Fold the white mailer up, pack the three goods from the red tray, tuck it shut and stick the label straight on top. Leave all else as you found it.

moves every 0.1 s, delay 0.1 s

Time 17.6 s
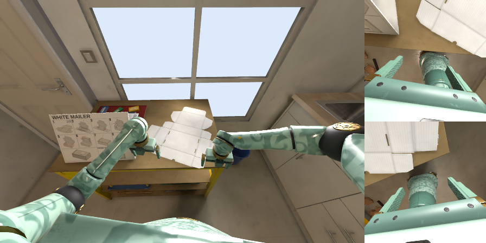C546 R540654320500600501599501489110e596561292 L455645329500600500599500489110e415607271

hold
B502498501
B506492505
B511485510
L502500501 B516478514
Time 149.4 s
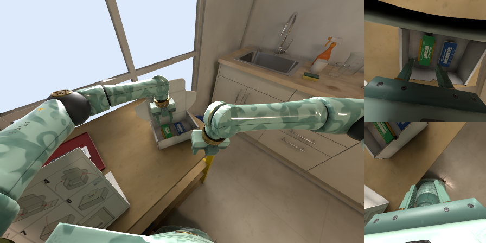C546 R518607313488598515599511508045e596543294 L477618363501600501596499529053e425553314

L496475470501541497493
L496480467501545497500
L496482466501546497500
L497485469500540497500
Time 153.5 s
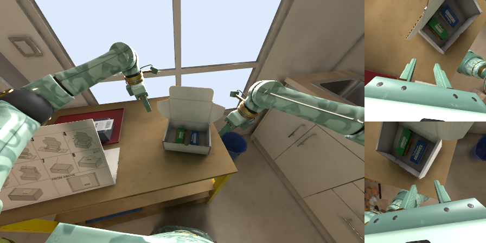C546 R547604338467594509577521561045e614550280 L461591364519598497531491405046e405548308

R530492541514472512500 L515493539507532494497
R520488544520470518500 L516503530506525495500
R512486545524469521500 L514513519505516497500
R503490540523473520500 L511521508503507499500
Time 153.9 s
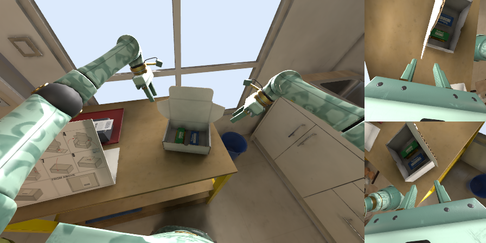C546 R559600355444582510540516590045e612556280 L466590378526597496491498400043e422548314

R494498533519478517497 L508525502
R484510520512487510500 L507526499
R476518509 L507525499501500500497
R476519503 L507521498
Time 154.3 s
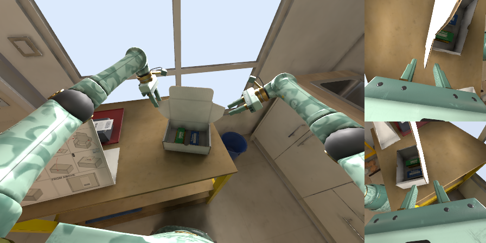C546 R556601367426567509513501599042e599561288 L469601379526597496487500401043e427552314

R481515502 L505517498
R489509501 L503509499
R495503500500500500497
R499499499500500500497
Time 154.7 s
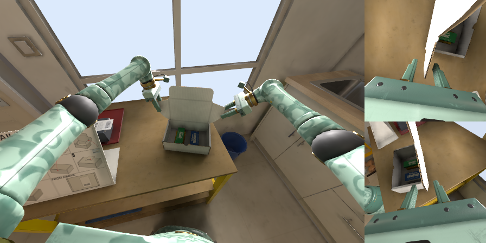C546 R549607368426567510513500599041e594565290 L471607379526597497487500401040e429556313

R500499499
hold
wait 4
R500498500 L499499499
hold
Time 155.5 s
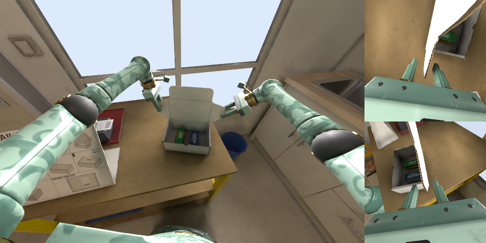C546 R549607368426567510513500599039e594565290 L471607379526597497487500401040e429556314

hold
hold
R500499499501500500461 L500500499500500500460
hold
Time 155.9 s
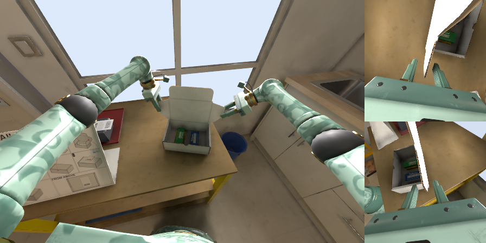C546 R549606368426567510513500599039e594564290 L471607379526597497487500401040e428556313

hold
hold
hold
hold
R499500498500506500500 L500499497500494500500
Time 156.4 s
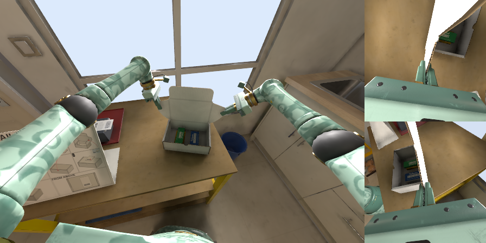C546 R549606368426567510513500599002e594565290 L471607379526597497487500401002e428556313

R498500493500517499500 L500499492500483500500
R496501487500527499500 L501499487500474500500
R493501483500534499500 L503499483500466500500
R491501482499537500500 L505499482499462500500
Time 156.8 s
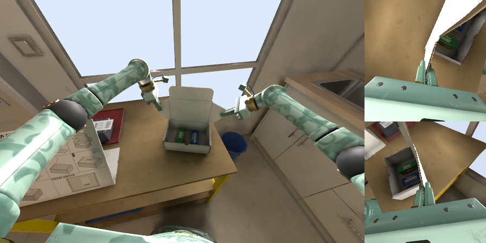C546 R548606365433567531541499591002e605568281 L471607375526597505514501401002e421559311

R488501484499535500500 L506499484499464500500
R486502486499532500500e505506491 L508499487499466500500
R485502488499531500500e489526495 L509499488499467500500
R481502491499536500500e469546500 L512499488499462500500
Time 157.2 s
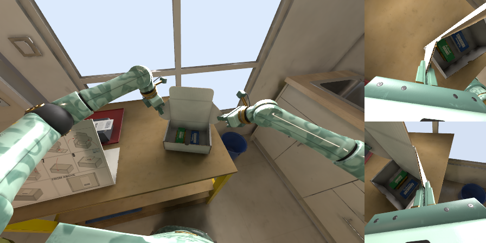C546 R544606359458567561581499558002e616568271 L474607369520596517563501422002e412559308

R478502493499543501500e449550511 L516499488499456500500
R478502497499546501500e435542519 L519499490499454501500
R479502500500544501500 L520499494499456500500
R482502502500536500500 L517499497499465500500
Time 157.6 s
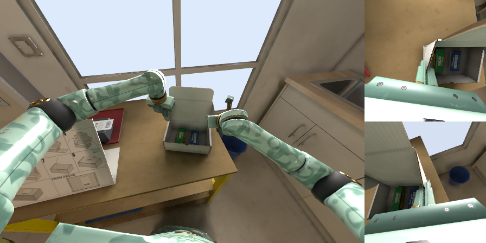C546 R537606357501567574600500499002e597587275 L480607364506596526597500475002e415557310

R487502502501526500500 L513499499500475500500
R493504499505513499500 L507502497504487499500
R498507493511502498500 L502505493511498499500
R499510487517497497500e523505487 L498509488516503498500
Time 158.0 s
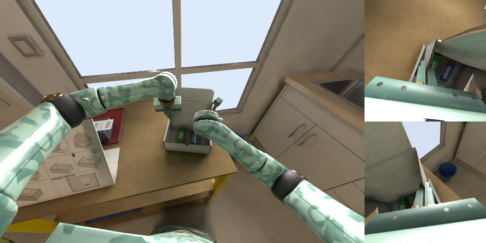C546 R532607356525563574594501467002e575594278 L484608363499595532600499506002e421554312

R499513485520496496500 L497511486520504498500
R499515486522497496500 L497514487522502498500e480517488
R498516487523499496500 L498516488522501497500
R498516489522499496500 L498516489521501497500
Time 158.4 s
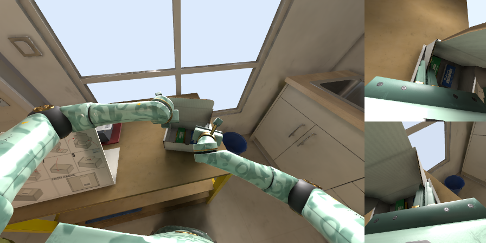C546 R532612351524536590596506472002e584597272 L483613358503581559600495502002e412561308

R498515491520498495500 L498515491519502498500
R500513493515497495500 L498513493515504499500
R502510495511495494500e506499499 L498510495512505501500
R502506497506496495500e506496502 L498506496507504502500
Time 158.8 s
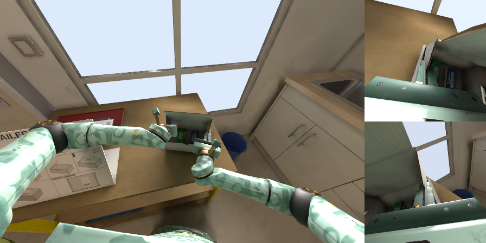C546 R532618348522510597597508477002e585600267 L482618355507562578600493496002e408570303

hold
R500500500500500499500 L500501499
hold
L501501500499501500520
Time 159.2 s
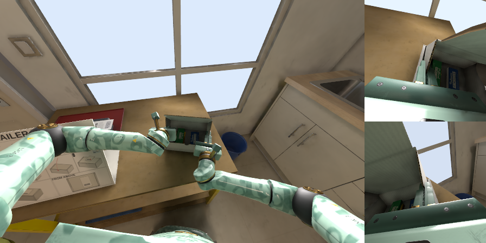C546 R532619347519505598598506480002e587599267 L482619354508558581600495494002e407572301

hold
hold
hold
L499499500
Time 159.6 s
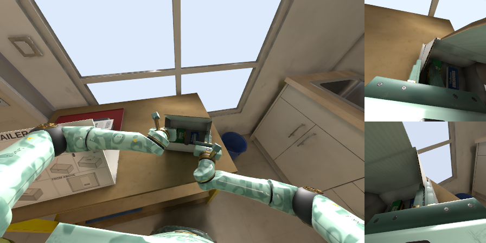C546 R532619347519505598598506480002e587599267 L482620354509559580600495493022e407572301

L498493495496501501500
L496484488489502503500e494482505
L493476481481503505500e492471508
L491471475474504507503e492463510
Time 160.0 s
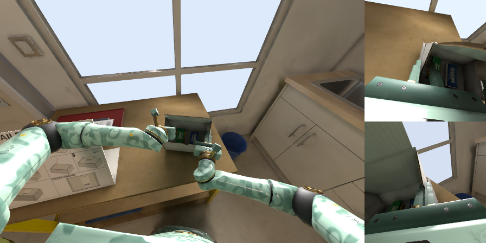C546 R532619347519505598598506480002e587599267 L481615351508567574600496492022e406569302

L485471478476516510500e481464501
L478473490482532512510
L478474501487541513500
L485471509491543515516
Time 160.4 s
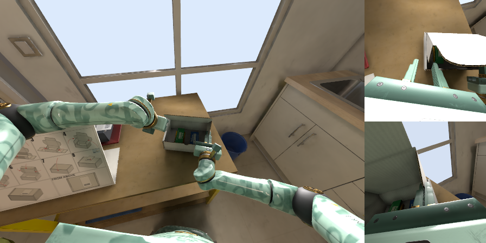C546 R532619347519505598598506480002e587599267 L474604344514587548592506462035e397554302

R500500500 L496467514494543518500
L505464517497542520517
L509463519498542520500
L510463519498542520512
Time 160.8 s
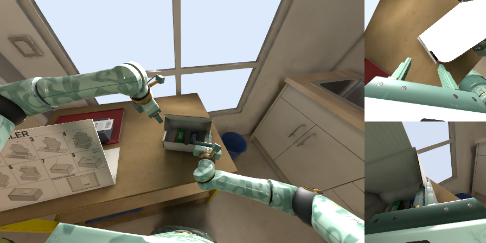C546 R532619347519506598598505480002e587599267 L473590350514594531549521415068e397544303

L514466517499539519500
L522471514500534517500
L535484507500522511500
L548496499500509505500
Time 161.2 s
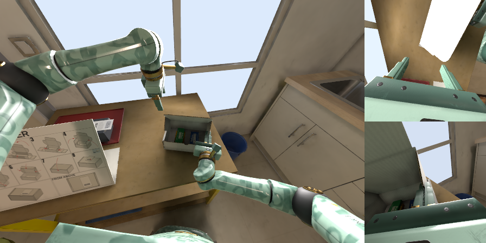C546 R532619347519505598598505480002e587599267 L480577357504597524493525403080e412535311

L555504495
L557507493
L547513494
L534520495
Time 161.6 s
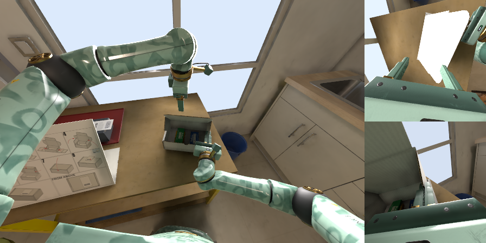C546 R532619347519505598598505481002e587599267 L503579355502597524488524404080e432533316

L517522492
L505518485
L499518483
L499524485500500499496
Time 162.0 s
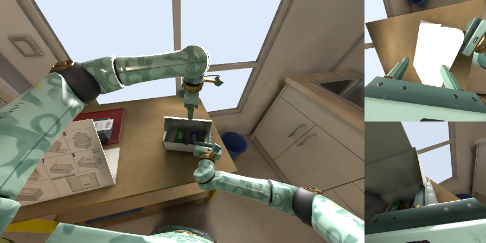C546 R532619347519505598598506481002e587599267 L509586351502597525489525404079e439536316

L499529490
L499531497500500500486
L500530503
L500528506500499500482
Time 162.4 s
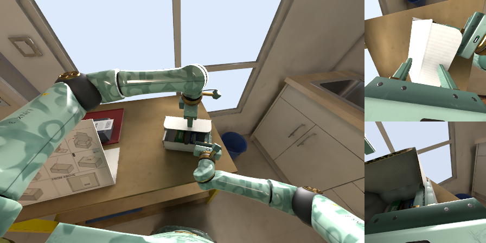C546 R532619347519505598598505480002e587599267 L509597348502597524488524404065e438542316

L500523507
L500519506
L500513504
hold
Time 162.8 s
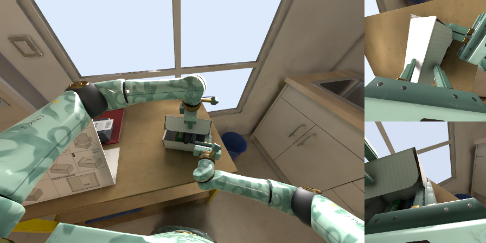C546 R532619347520505598598505480002e586599267 L510605350502597524489524404047e439548316

L499506501500500500497
L499505500500500499509
hold
L499504499499499500500
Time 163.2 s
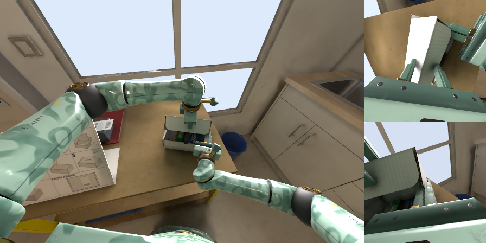C546 R532619347520505598598505480002e586599267 L510606351503597525488525404047e439549316

hold
hold
R499499499500500501518
hold
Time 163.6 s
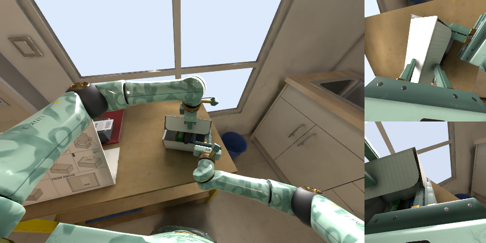C546 R532619347520505598598505480002e586599267 L510606351503597525488525404047e439549316

hold
hold
hold
R499499493
R497499483
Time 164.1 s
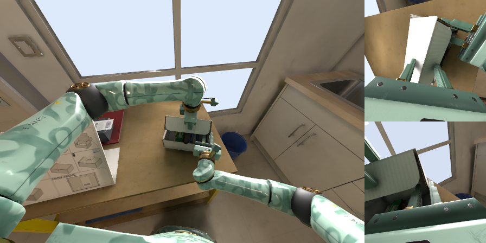C546 R532619347520505598598506480020e586599267 L510606350503597524488525404047e439549316

R495498472
R493498466500500500488e502509484
R505499473
R522501488500500500480
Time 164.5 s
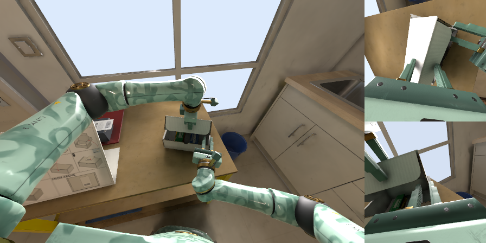C546 R530618337520506598598506480020e587603262 L510606350503597524488525404047e439549316

R535502505492499498500
R540500518482497496507e541470507
R538498525472492494500e546456516
R532496525467486491515e544446519
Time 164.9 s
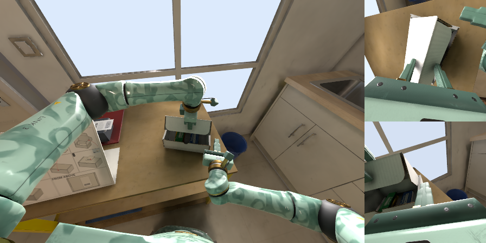C546 R542619337518517597598500482000e600596260 L510606350503597524488525404047e439549316

R519495518467476488500e541438517
R507496511469465486511
R500497505471460485500
R498497503473460486500
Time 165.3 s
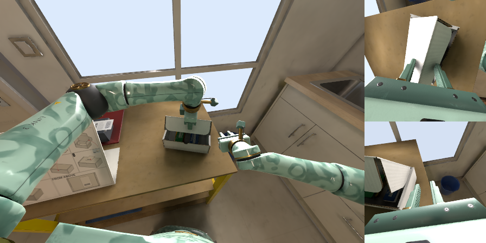C546 R551618345495558581596482519026e617572267 L510606350503597524488525404047e439549316

R493499503476460489512e500446523
R487501504480461494500e489459526
R482503506484461497512e481480526
R475508507486460500500e473507526
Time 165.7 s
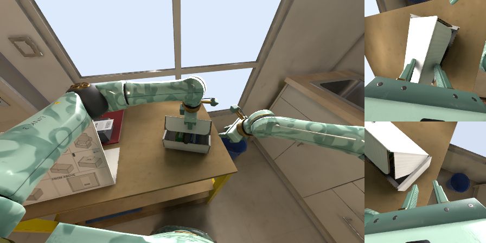C546 R548617346469583546565484574038e618551276 L510606350503597524488525404047e439549316

R469513506488459503500e464524527
R474516502491470505500
R486517500496486503500
R496517499
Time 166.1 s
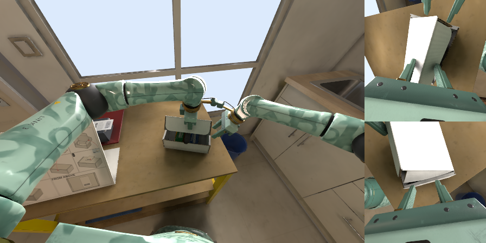C546 R538622348451587510518499598050e605556286 L510606350503597524488524404047e439549316

R500515499
R500510499
hold
hold
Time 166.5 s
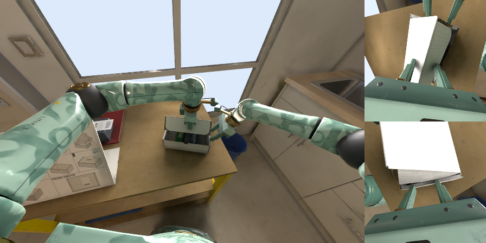C546 R537627349450586508516500599049e603560286 L510606351503597524488525404047e439549316

R500507499 L499505506503502499490
R500508499 L499508510506504499500
R500509499 L497511506510503499500
L497514499514501498500
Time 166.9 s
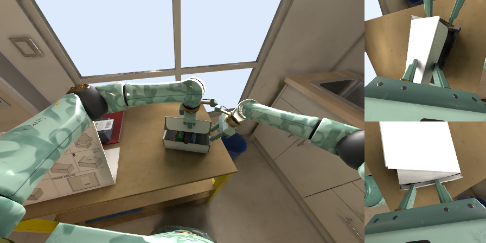C546 R537627349450586508516500599049e603560287 L510607352504596528486529405038e438550316

L497517495516500497500
L497518493517499497500
L497517494516499498500
L497516495515500498500
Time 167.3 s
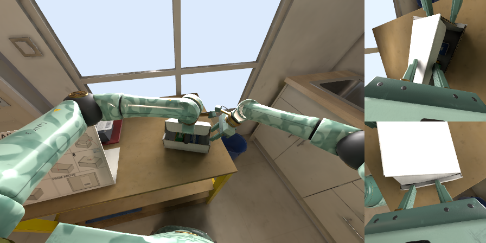C546 R537627349449586508516500599049e603560287 L509612350508587548486549414038e434555315

L497515497514500498500
L498516497513500498500
L498514499512500498500
L498511499508499499500
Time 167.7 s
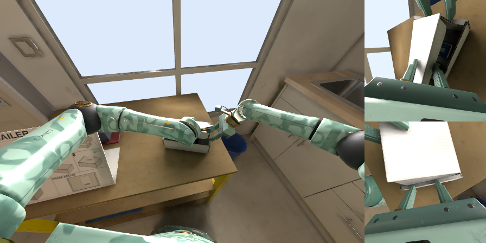C546 R537627349449586508516500599050e603560287 L509618348511575566488567426039e432562313

L497506497495499501500
L497501494482500503508
L497498493475500504500
L498497494473500504512
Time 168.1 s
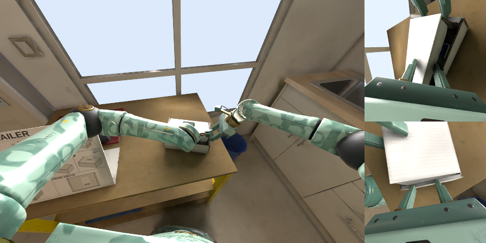C546 R537627349449586508516500599050e603560286 L508620346510578562487563423048e432563313

L498498493474500504500
L499498493477500504500
L500499494485500502500
hold
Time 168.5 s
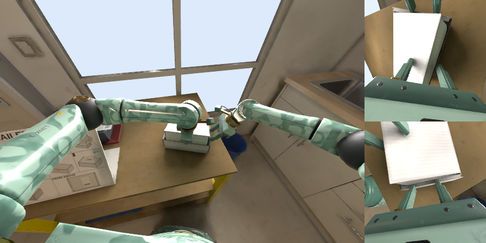C546 R537627349449586508516500599050e603560286 L507619343505595531485531406060e434557314

hold
hold
L499507496493500502509
L498512492487500503500
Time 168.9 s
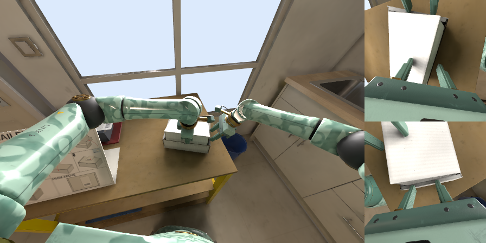C546 R537627349449586508516500599050e603560286 L508619342505596526485526405060e435557314

L499516493489500502500
L499519495494500501500
L499518496497500500500
L499515497498500500500
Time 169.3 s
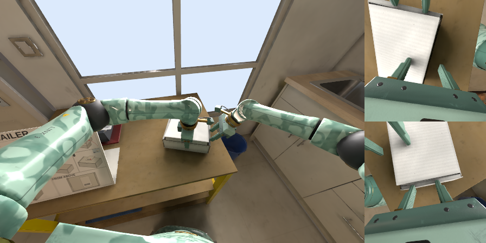C546 R537627349449586508516500599050e603560286 L507625339502599513484513402070e437560314

hold
L500503500
hold
hold
R500496499 L500489500
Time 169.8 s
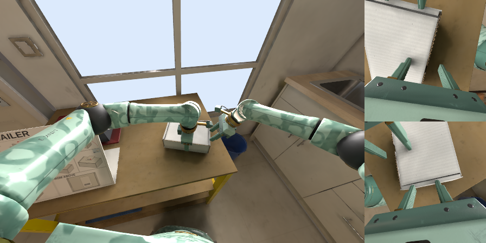C546 R537627349449586508516500599050e603560286 L507628338502599511484511402070e437562313

R500483499 L500476500
R499466500 L500462501
R500457500 L500457500
R500460500e506476501 L500460500
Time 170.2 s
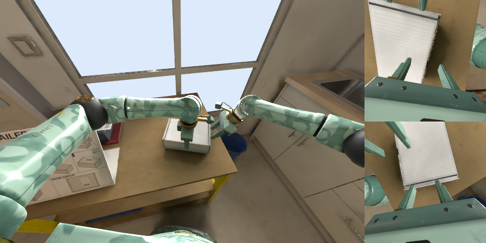C546 R537620348451587508516500599050e605556286 L507619338502599511484511402069e436556314

R500468500e504480501 L500469500
R500482500e502489500 L500482500
hold
R500500499
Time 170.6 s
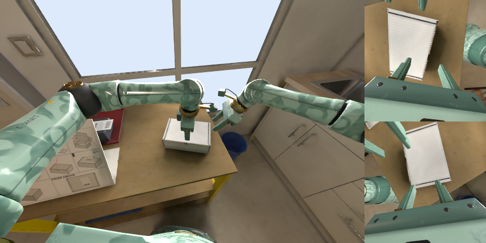C546 R537607348451587508516500599050e607548286 L507606338502599511484511402069e435548316

hold
hold
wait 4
R501499502501500499494 L483500505502491502500
R503499504502500498484 L464499511504481505497
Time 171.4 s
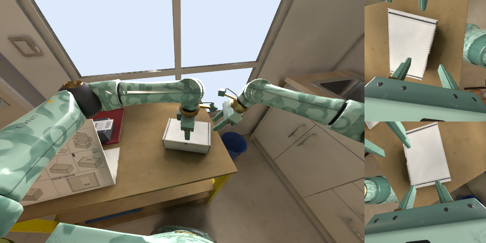C546 R537607348451587508516500599050e607549286 L507606338502599511484511402069e435548316

R505499506503500498500 L448498517506474507500
R506499507503500497491 L440497519507470508500
R507499508503500497500 L437497520507467508500
R506499508503500497491 L436497519507466508496
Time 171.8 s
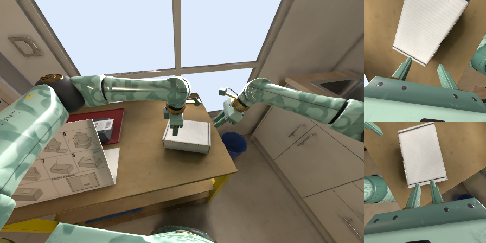C546 R539607351454588511516496599025e606548287 L488606345489598517517519403066e425542315

R506499508503500497500 L435497519507467508500
R506499508503500496492 L435496519507467509500
R506499508503500496500 L436496518507466509500
R506499508503500497494 L436496518508467509496
